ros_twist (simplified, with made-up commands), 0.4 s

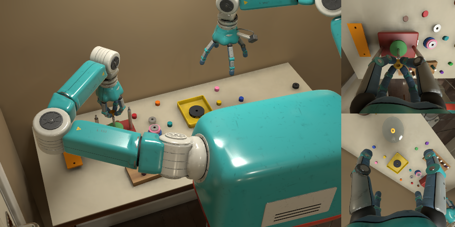R 419 11 305, 0 0 -100, 0 100 0, 126, tips 0 -73 123, 72 0 123, 0 72 123, -72 0 123. L 413 387 167, -1 -1 -100, 77 -64 0, 15, tips 0 14 122, 14 0 123, 0 -15 123, -14 0 122. Base. Camera -665 475 1230, 68 -18 -71, -26 -97 0

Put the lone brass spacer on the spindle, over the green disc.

right_twist: {linear: {x: 0.000, y: 0.000, z: 0.000}, angular: {x: 0.00, y: 0.00, z: 0.00}}
right_gripper: {position: 0.126}
right_thumb: {thumb_x: 0.000, thumb_y: 0.000, thumb_z: 0.000}
right_index: {index_x: 0.000, index_y: 0.000, index_z: 0.000}
right_middle: {middle_x: 0.000, middle_y: 0.000, middle_z: 0.000}
right_ring: {ring_x: 0.000, ring_y: 0.000, ring_z: 0.000}
left_twist: {linear: {x: 0.005, y: -0.002, z: -0.023}, angular: {x: 0.00, y: 0.00, z: 0.00}}
left_gripper: {position: 0.001}
left_thumb: {thumb_x: 0.000, thumb_y: 0.000, thumb_z: 0.000}
left_index: {index_x: 0.000, index_y: 0.000, index_z: 0.000}
left_middle: {middle_x: 0.000, middle_y: 0.000, middle_z: 0.000}
left_ring: {ring_x: 0.000, ring_y: 0.000, ring_z: 0.000}
cmd_vel: {linear: {x: 0.000, y: 0.000}, angular: {z: 0.000}}
